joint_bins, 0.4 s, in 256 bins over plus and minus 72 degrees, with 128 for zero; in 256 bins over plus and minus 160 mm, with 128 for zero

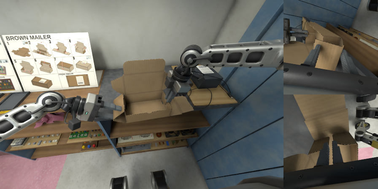R joints 103 51 -111 111 -81 68 -36, 414 -176 883, 0 18 -98, -100 -4 -1, 9. L joints 38 57 -53 120 -78 49 -137, 364 69 883, 4 -84 -54, -3 54 -84, 51. Torso joints 360. Base. Camera 118 -10 1235, 69 -9 -72, -13 -99 0

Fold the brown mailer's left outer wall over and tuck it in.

128 128 128 128 128 128 128 27 157 107 113 130 98 161 174 111 128 128 128 128
